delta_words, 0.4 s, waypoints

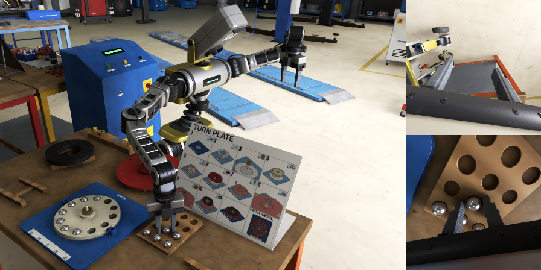R -108 769 857, 0 100 0, 98 0 22, 34. L 389 476 1476, 0 100 0, 54 0 -84, 70. Base. Camera 793, 1 45 89, 100 -1 0

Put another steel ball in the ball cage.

R up 6 close 18 B500500500
